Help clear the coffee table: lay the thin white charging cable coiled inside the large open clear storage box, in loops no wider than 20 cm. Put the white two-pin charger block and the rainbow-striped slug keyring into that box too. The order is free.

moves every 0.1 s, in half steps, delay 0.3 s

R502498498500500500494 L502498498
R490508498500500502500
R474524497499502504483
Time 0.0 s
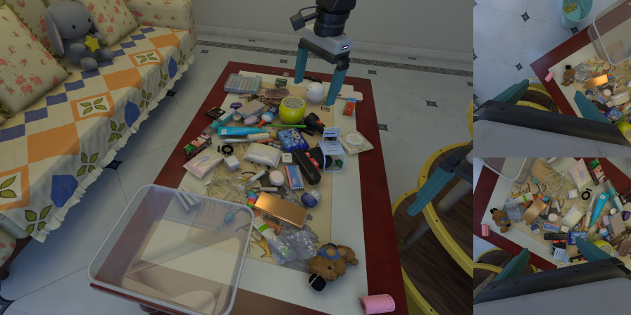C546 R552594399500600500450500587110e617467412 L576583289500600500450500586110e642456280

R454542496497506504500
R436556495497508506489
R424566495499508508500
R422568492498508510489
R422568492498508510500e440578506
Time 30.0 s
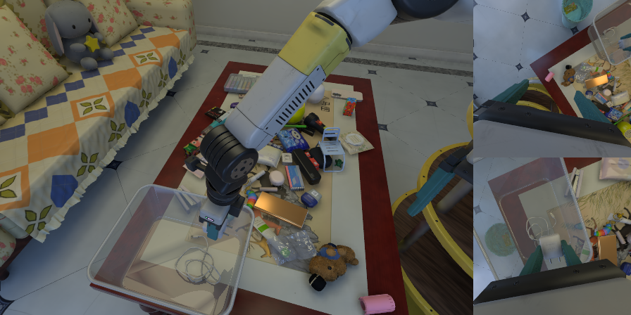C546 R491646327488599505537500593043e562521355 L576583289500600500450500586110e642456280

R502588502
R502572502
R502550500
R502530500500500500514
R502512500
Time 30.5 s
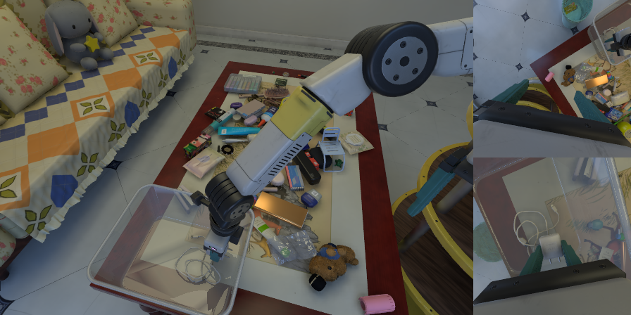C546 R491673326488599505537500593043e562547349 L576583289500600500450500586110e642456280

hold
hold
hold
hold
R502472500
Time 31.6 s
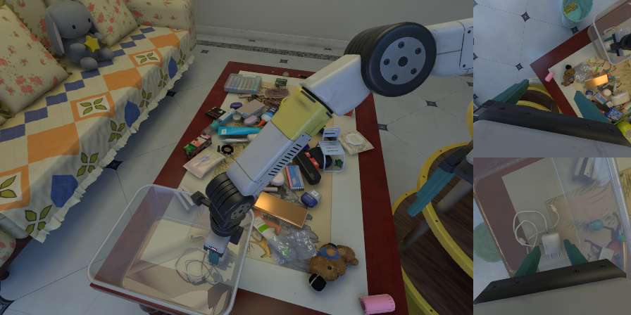C546 R491669326487599505537500593057e562544350 L576583289500600500450500586110e642456280

R533430567498524498490
R542460586498530498500
R546482595499534496494
R550496598499536496500
R548504598498536498496e511480551
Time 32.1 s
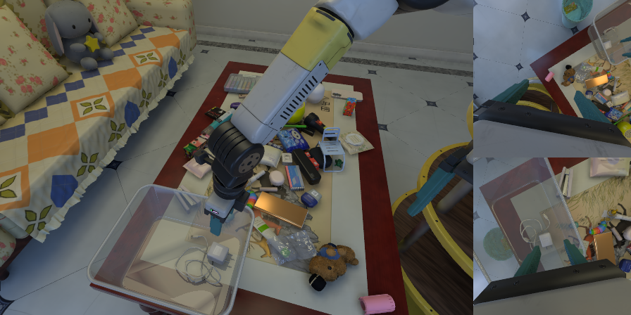C546 R494643335487599506547501588048e563517358 L576583289500600500450500586110e642456280

R547518593498538498500e508496548
R544534587498538498500e503514539
R536554571498534498500e495536528
R530572558498532498500e490556521
R521582540500528500500e486570512
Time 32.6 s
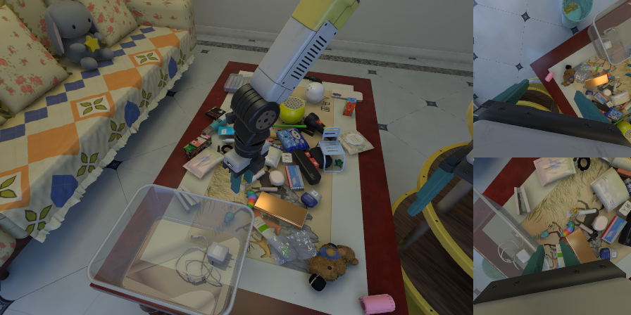C546 R507643362492599508574501567038e567508372 L576583289500600500450500586110e642456280

R517586529500524500497e487576506
R511572518500518500500
R508550514500512500500
R505524505
hold
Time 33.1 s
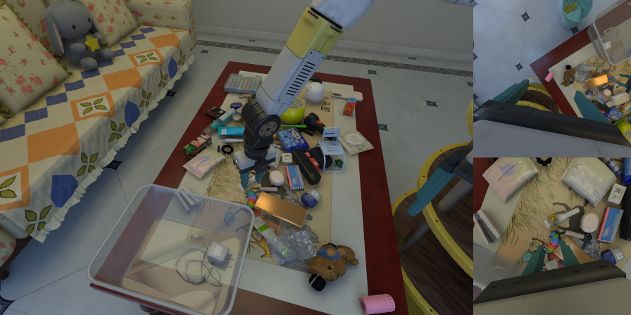C546 R514664376496600508590500543038e565522377 L576583289500600500450500586110e642456280

hold
hold
hold
hold
R500512500
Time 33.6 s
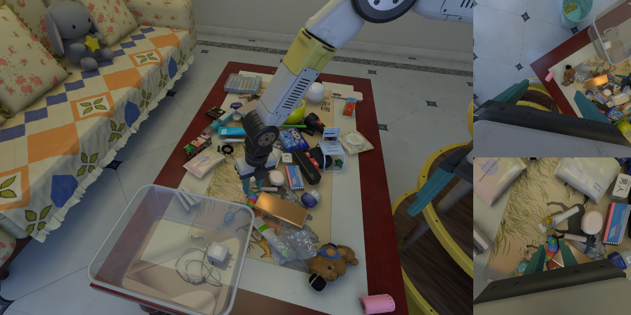C546 R515671378497600508592500538035e564528377 L576583289500600500450500586110e642456280

R500526500
R502534500500502500500
R502534502
R500532502
R500526500
R502514500
R502502500
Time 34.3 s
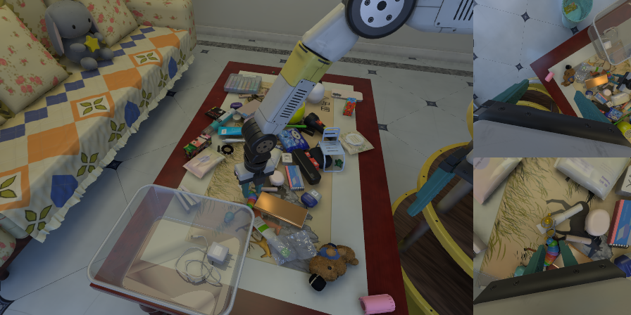C546 R514678378497600508593499538035e563535377 L576583289500600500450500586110e642456280

hold
R502498500500500502495
hold
R502498500500500500495
R502496498500500500495
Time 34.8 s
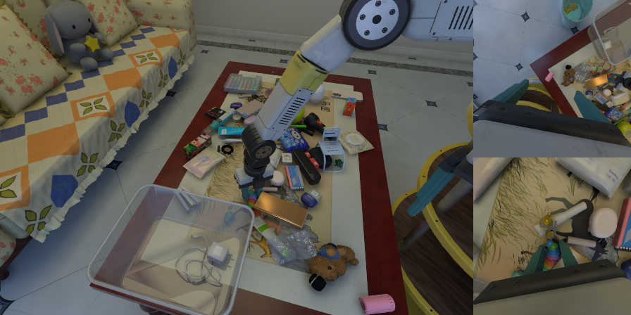C546 R514682378497600508593500538035e563539377 L576583289500600500450500586110e642456280

hold
R502498500500500500495
R502498500
R502498500500500500504
R502494498
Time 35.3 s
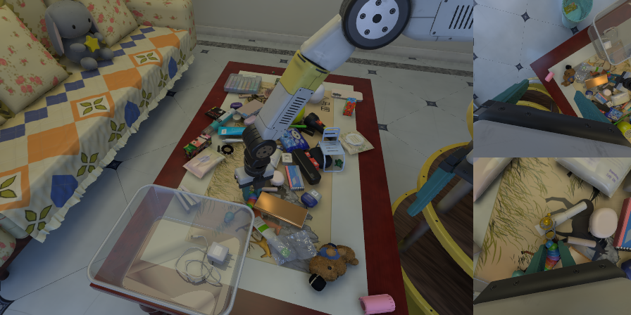C546 R514682378497600508593500538030e563539377 L576583289500600500450500586110e642456280

R502480498
R500462500
R500440500
R502424500
R502414498e508430510
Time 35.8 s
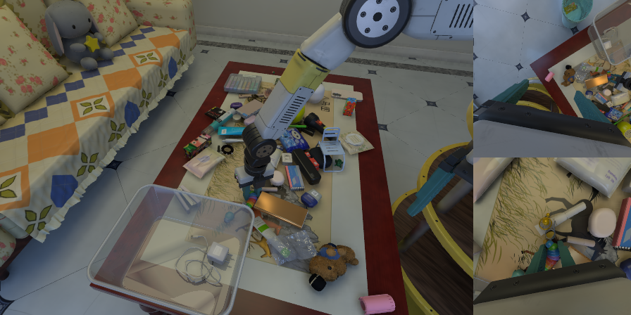C546 R514681378497600508593500538029e563538377 L576583289500600500450500586110e642456280

R502414498e512432512
R502432500
R502454500
R502476500
hold
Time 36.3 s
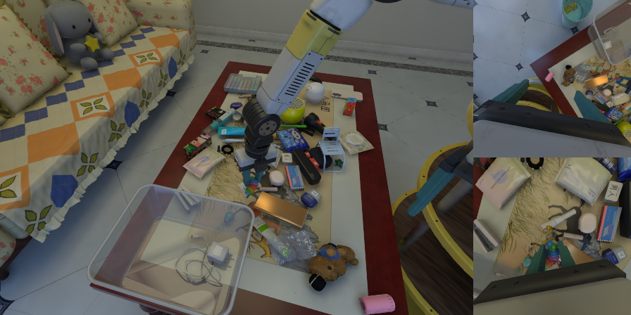C546 R514661378496600508593500538029e565519378 L576583289500600500450500586110e642456280

hold
hold
hold
hold
hold
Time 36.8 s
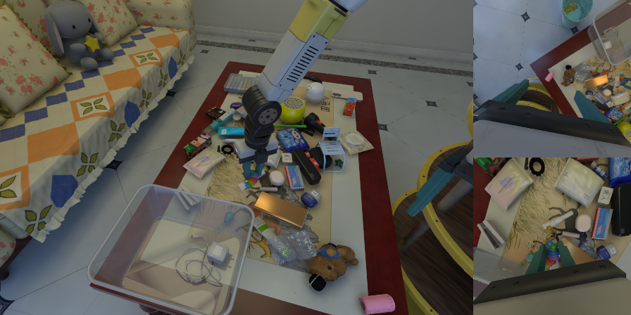C546 R514655378497600508593500538029e567514379 L576583289500600500450500586110e642456280

hold
hold
hold
hold
hold
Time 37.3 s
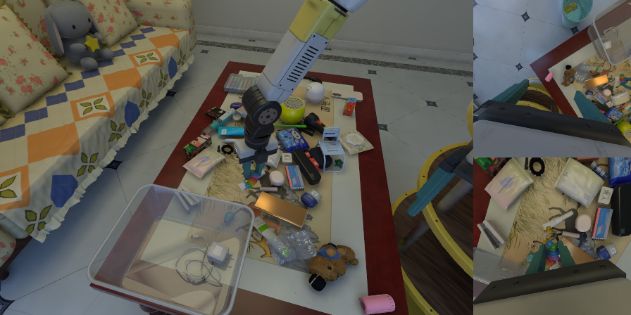C546 R514655379497600508593500538029e567514379 L576583289500600500450500586110e642456280

hold
hold
hold
hold
hold
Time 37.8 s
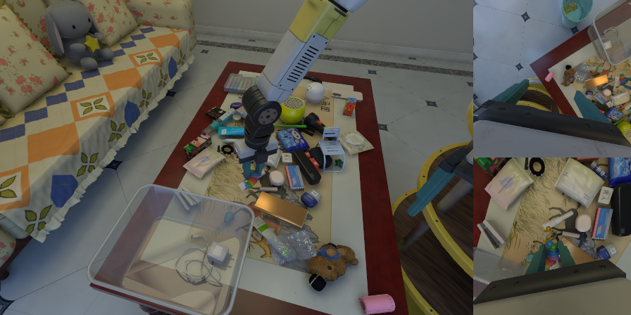C546 R514655379497600508593500538029e567514379 L576583289500600500450500586110e642456280

hold
hold
hold
hold
hold
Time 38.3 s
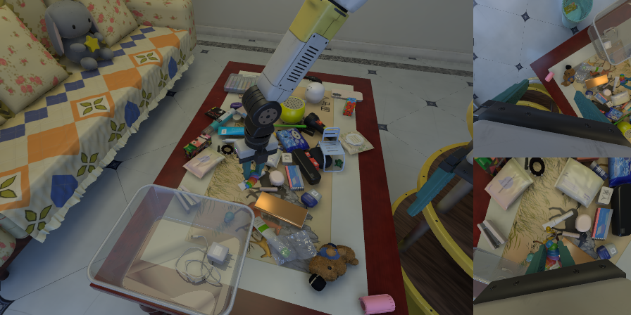C546 R514655379497600508593500538029e567514379 L576583289500600500450500586110e642456280

hold
hold
hold
hold
hold
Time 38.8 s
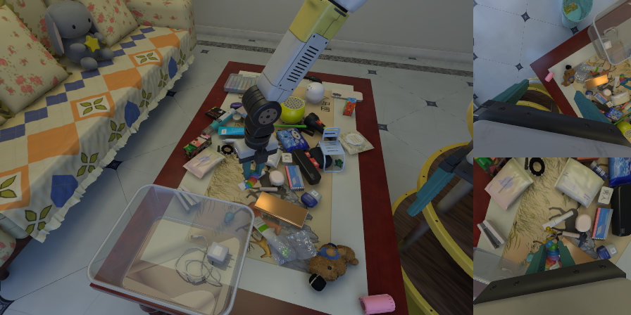C546 R514655379497600508593500538029e567514379 L576583289500600500450500586110e642456280

hold
hold
hold
R497476493499504504500
R490452488497508508500
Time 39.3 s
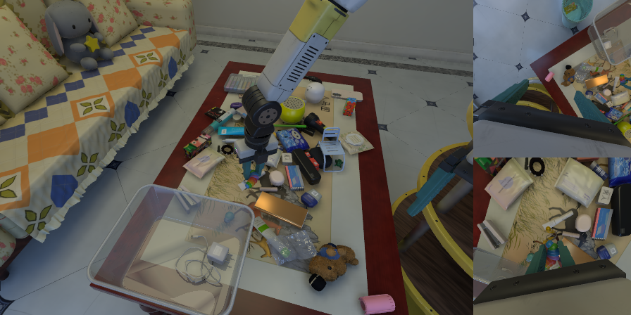C546 R514655379497600508593500538029e567514379 L576583289500600500450500586110e642456280

R483426483494512511500
R476412475493516515500
R465408468493518517500
R457416458491520519500
R444434448491520519500e508472477
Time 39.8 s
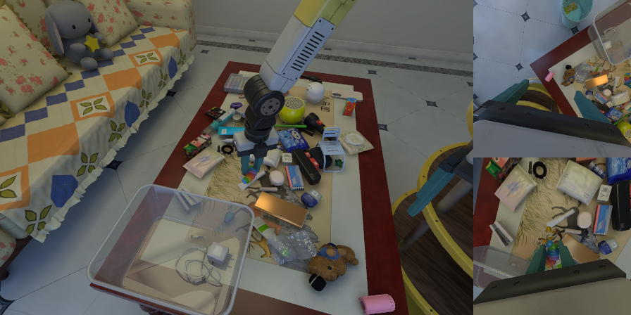C546 R512645376492600506595506532029e569506378 L576583289500600500450500586110e642456280

R434454438491520519500e496494467
R426474434493518519500e486512453
R425488430493518519500
R425494428493518519500
R425496430493518517500
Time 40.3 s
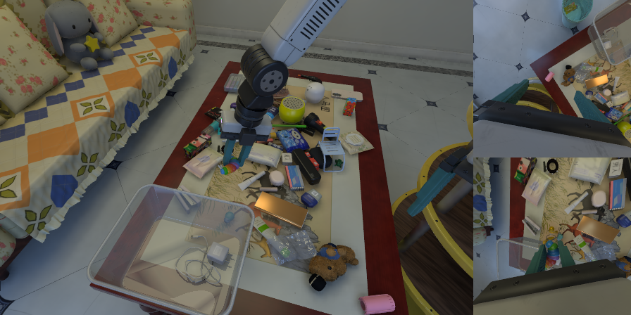C546 R497626364476597501596524513029e572494372 L576583289500600500450500586110e642456280

R425498430493516517500
R427508432493516519500
R435532440495514517500
R449558453496512513500
R470580472497508508500
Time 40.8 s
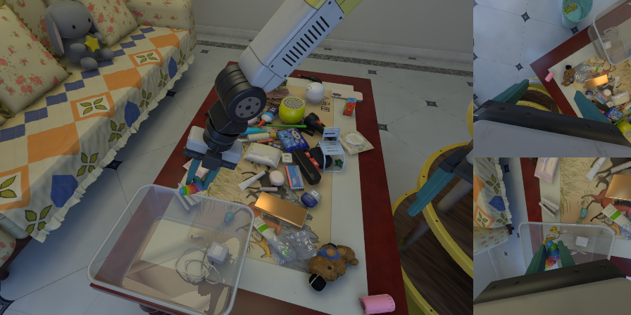C546 R476625344461592499592539494029e567502356 L576583289500600500450500586110e642456280

R488592488
R498600498499500504500
R504602503
R506602503e500608502
R504598503e507614505
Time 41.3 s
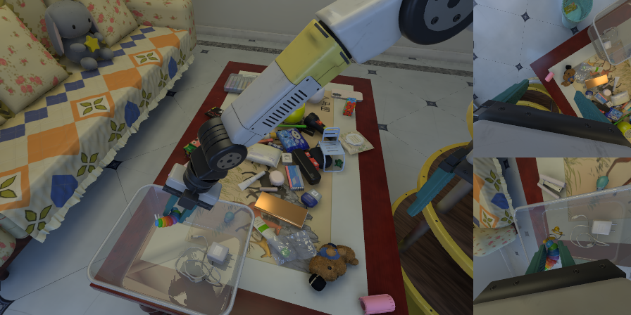C546 R464642333453588500587546484029e563525344 L576583289500600500450500586110e642456280

R504584501e511608504
R504568503e515596505
R504548503e516578503
R504530501500500500510e514556502
R504512501e510532502
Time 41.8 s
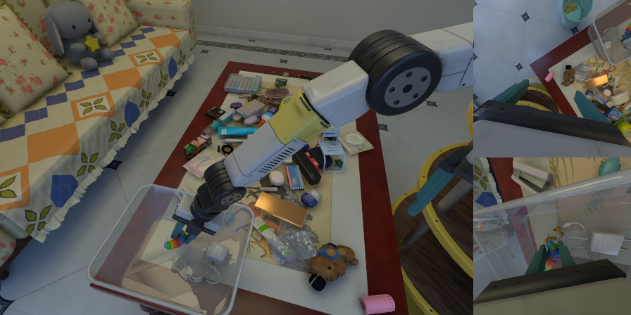C546 R464669333452588500587547484029e563552344 L576583289500600500450500586110e642456280

Re504516501
hold
hold
hold
hold
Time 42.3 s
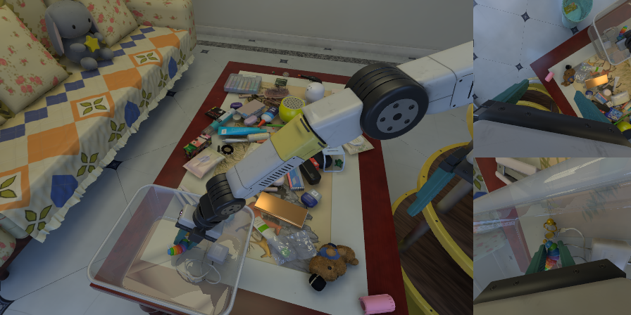C546 R464677333452588500587547484029e566563345 L576583289500600500450500586110e642456280

hold
hold
hold
R506498499
hold
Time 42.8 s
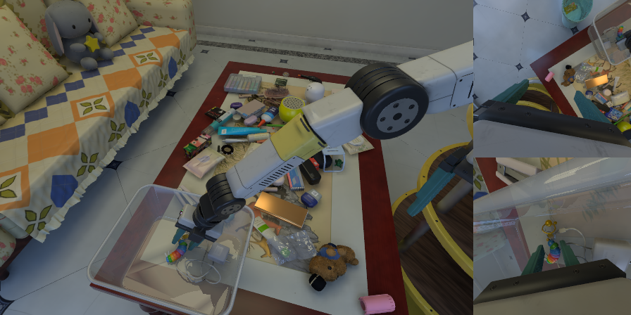C546 R464677333452588500587547484038e566563345 L576583289500600500450500586110e642456280

hold
hold
hold
hold
hold
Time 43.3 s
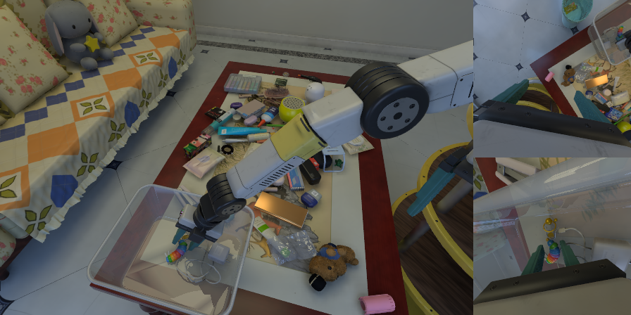C546 R464677333452588500587547484038e566563345 L576583289500600500450500586110e642456280

hold
hold
hold
hold
hold
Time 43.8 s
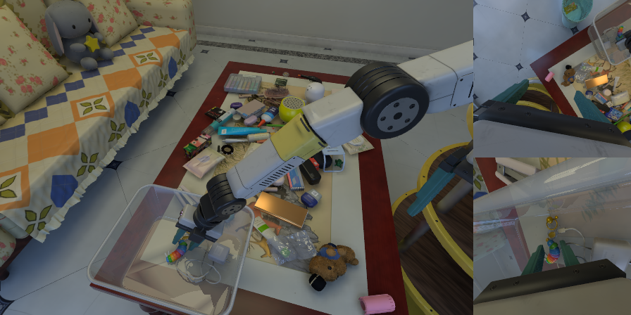C546 R464677333452588500587547484038e566563345 L576583289500600500450500586110e642456280

hold
hold
hold
hold
hold
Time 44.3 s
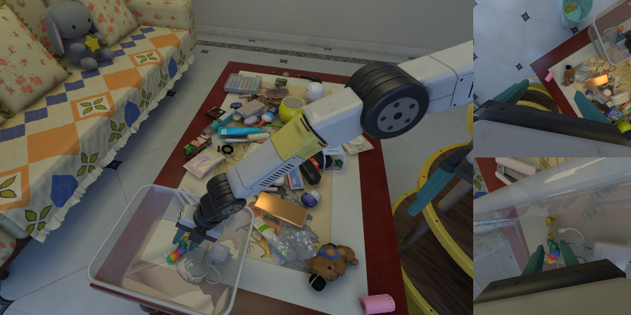C546 R464677333452588500587547484038e566563345 L576583289500600500450500586110e642456280

hold
hold
hold
hold
hold
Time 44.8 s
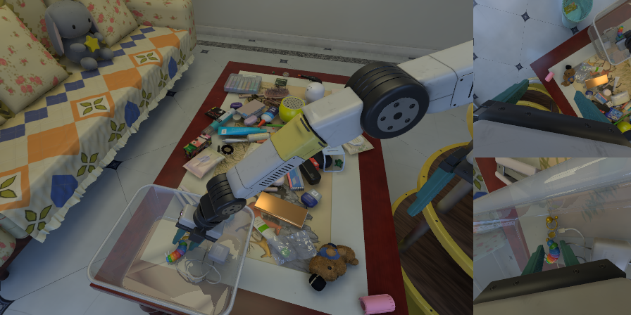C546 R464677333452588500587547484038e566563345 L576583289500600500450500586110e642456280

R512482500
R520464499
R525448498
R529444499
R522430500
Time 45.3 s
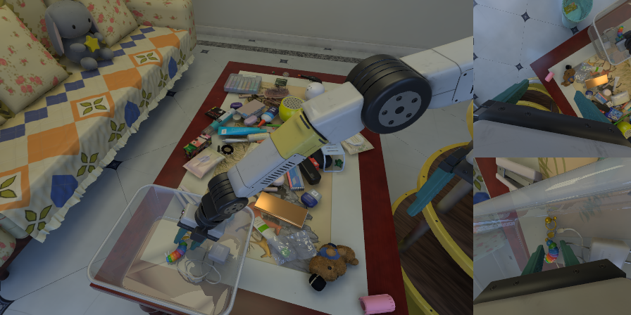C546 R466675333452588500587547484039e565560344 L576583289500600500450500586110e642456280

R514418498
R508410499
R506404499
R512402502
R522406502
